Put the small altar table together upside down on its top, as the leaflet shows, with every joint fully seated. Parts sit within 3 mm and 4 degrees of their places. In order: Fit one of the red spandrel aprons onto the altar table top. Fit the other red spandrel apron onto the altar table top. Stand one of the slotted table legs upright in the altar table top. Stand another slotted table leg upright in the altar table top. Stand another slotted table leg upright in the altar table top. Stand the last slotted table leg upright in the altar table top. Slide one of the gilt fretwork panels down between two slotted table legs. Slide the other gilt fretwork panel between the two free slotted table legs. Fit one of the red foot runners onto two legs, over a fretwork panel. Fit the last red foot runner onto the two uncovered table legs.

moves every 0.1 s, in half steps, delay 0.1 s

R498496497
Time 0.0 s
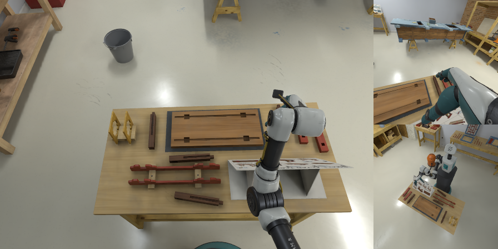C558 R569684376465589527561500579096t515488623i521606624m504606625r487607622l472604602e553710307

hold
Ri501500500r500489501l500498501
Ri502500500m501500500r500458494l502476507
Rm502500500r502437467l506446496
Rm502500500r503449447l507439468
Ri501500500r502476456l505461455
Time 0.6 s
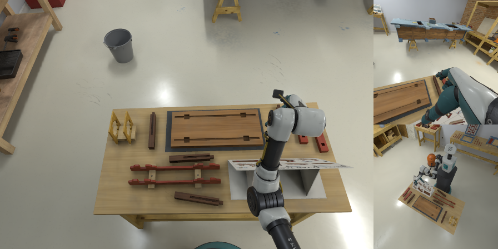C558 R569684376465589527561500579096t515488623i523605624m505606625r488563614l474577609e553710307

Rl501489465
Rr500500496l500501483
Rt500501500i500499500m500499500r500501495
R499482498504500499500t500512501i500485501m500488500r500501496l501500497
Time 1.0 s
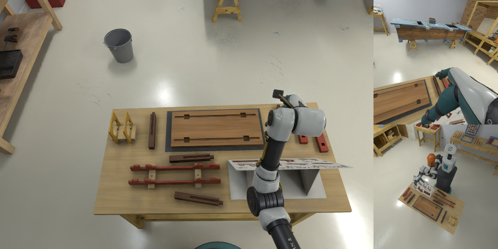C558 R569684376465589527561500579096t515488623i524605624m506606625r490539570l478539563e553710307

R503458500512502499500i500485501
R506432501522502498500t500514501i500487500m500488500
R507420499524502499500t500512500i500489500m500488500
R508422497523502497500t500513500i500488500m500488500
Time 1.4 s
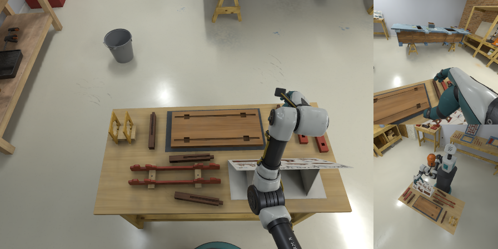C558 R570676377466587536561492578074t515502624i524589625m506593625r490540566l479539560e554706309

R506432495520502497500t500513500i500488500m500488500
R503456495514502499500t500512500i500494500m500488500
R499476496i500495500m500495500
Rt500502500i500497500m500495500
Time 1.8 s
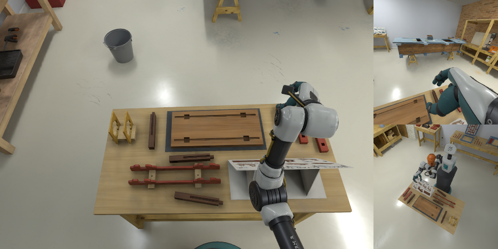C558 R571665377467583546562482576047t515516624i524577625m506579625r490540566l479539560e554702310

Rt500498500i500499500m500499500
Rt500507499i500496500m500494499r500500499l500500499
Rt500501500i500499500m500499500
Rt501510499i500495499m500495499r500500498l500500499
R496496498t500498500i500501500m500501500r500500501l500500501
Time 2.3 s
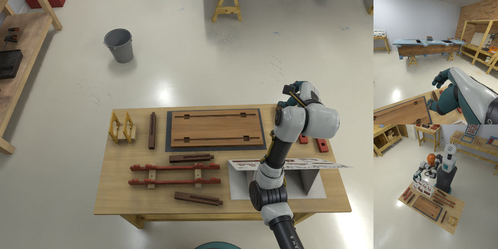C558 R571665377467582547562482576035t515522624i524572625m506573625r490540566l479539559e554702310

R495494497r500500501l500500501
hold
hold
hold
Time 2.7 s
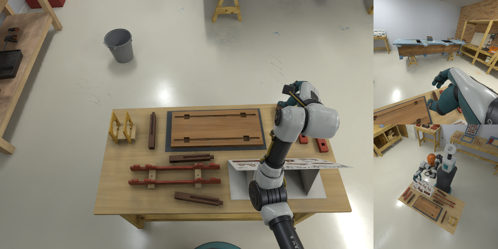C558 R571664377467582546562482576037t515521624i524573625m506573625r490540566l478539560e554702310

hold
B501503505
B503509513
B505516524
B507523535
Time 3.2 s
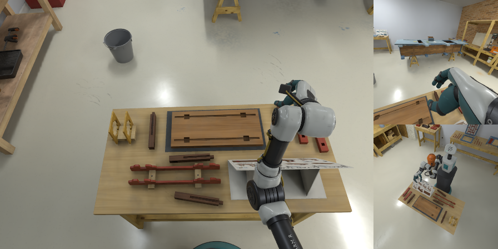C558 R566664378466582546561482577038t515520624i524573625m506573625r490540566l478539560e552702311

B509529546
B511535555
B512541563
B513546570
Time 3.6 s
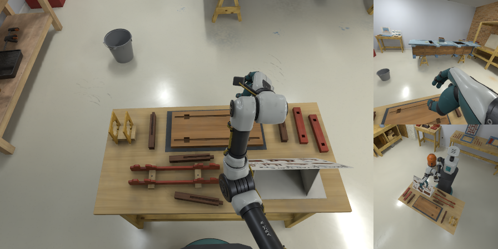C558 R532664388460582541549482585038t515520624i524573625m506573625r490540566l478539560e530702317

B513548575
B514552581
B514554584
B515555585
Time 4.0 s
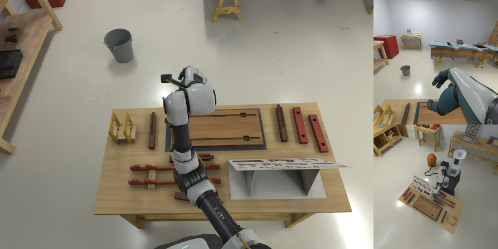C558 R471664392451582529527482595038t515520624i524573625m506573625r490540566l478539560e482702323

B515555584
B515554583
B514551579
B513549576
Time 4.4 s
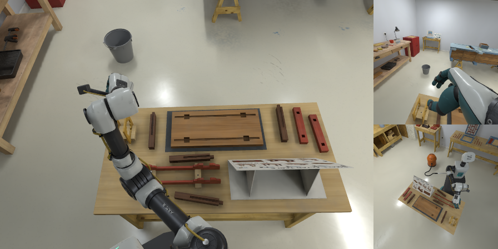C558 R419664383446582518506482598038t515520624i524573625m506573625r490540566l478539560e450702320

B512544568
B512541563
B510535554
B509529546
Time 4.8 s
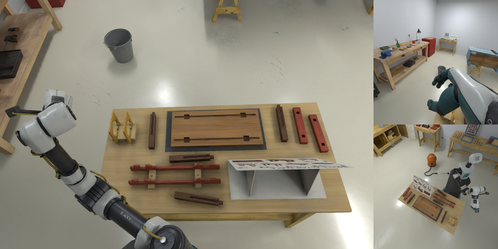C558 R374664365444582508487482598038t515520624i524573625m506573625r490540566l478539560e415702309

B507522535
B505516524
B502508513
hold
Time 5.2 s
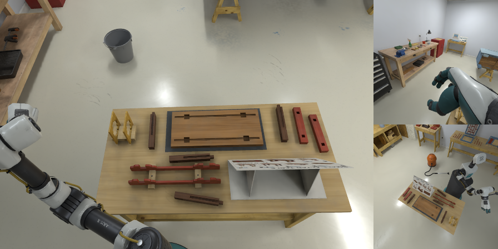C558 R353664353443582503478482596038t515520624i524573625m506573625r490540566l478539560e396702299

hold
hold
hold
hold
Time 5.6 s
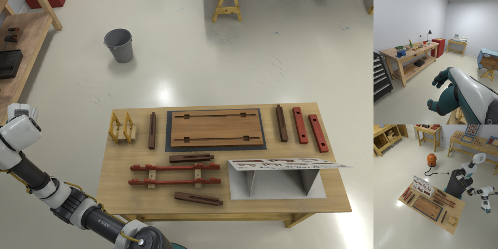C558 R354664354443582502478482596038t515520624i524573625m506573625r490540566l478539560e396702300

hold
hold
hold
hold
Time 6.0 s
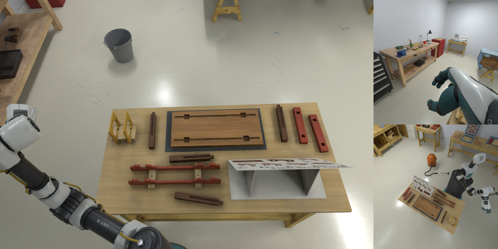C558 R353664354443582502478482596038t515520624i524573625m506573625r490540566l478539560e396702300

hold
hold
R509518505500502497500
R518544516498506494500
R532572528497510490500
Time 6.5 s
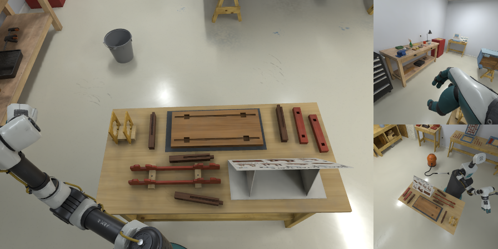C558 R354665354443582503478482596038t515520624i524573625m506573625r490540566l478539560e397703300

R540584532496512488500
R548594531496512485500
R554598529495514484500
R555596525496512482500
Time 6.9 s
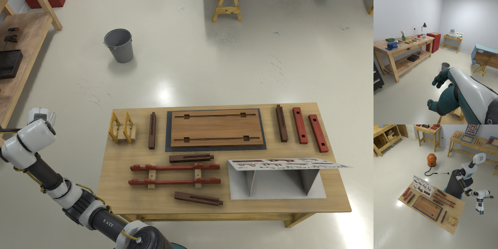C558 R363684362451587504485487598038t515520624i524573625m506573625r490540566l478539560e404717301

R560598521496512482500
R565596518498512481500
R567592514497512480500
R571590510498512478500
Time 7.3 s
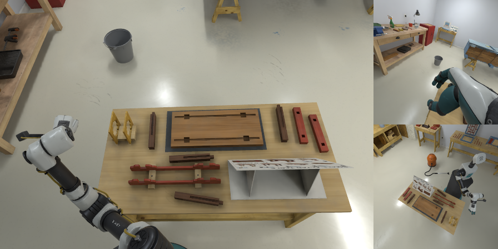C558 R375704366462592506492490599038t515520624i524573625m506573625r490540566l478539560e413731301

R573590506498512478500
R577588501500510477500
R580584498500510477500
R582580494500508477500
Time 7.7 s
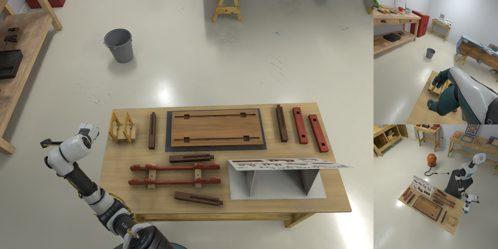C558 R390722368476597507498492600038t515520624i524573625m506573625r490540566l478539560e425743298

R588578492499508476500
R590574485500508474500
R593568483502508473500
R594564477501506472500
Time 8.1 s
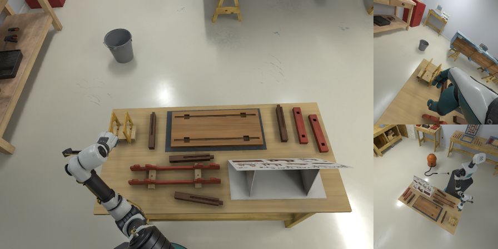C558 R406736367490599508502492600038t515520624i524573625m506573625r490540566l478539560e437751296

R597560474501504472500
R599556470499504470500
R602550468501502469500
R603542462502500468500
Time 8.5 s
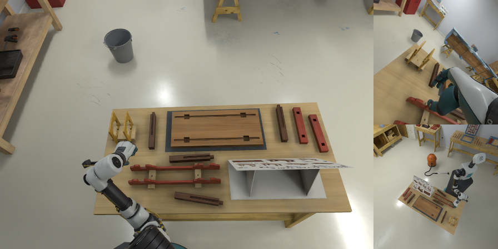C558 R428750362512599508504491600038t515520624i524573625m506573625r490540566l478539560e459760288

R603536459501498466500
R603532457500498464500
R602532455497498464500
R595534456494496464500
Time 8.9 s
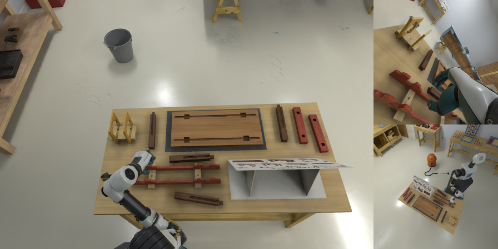C558 R447756355531595509501490599038t515520624i524573625m506573625r490540566l478539560e475762282

R585536459493496465500
R559544471491500472500
R535550483488502479500
R515546493490504487500
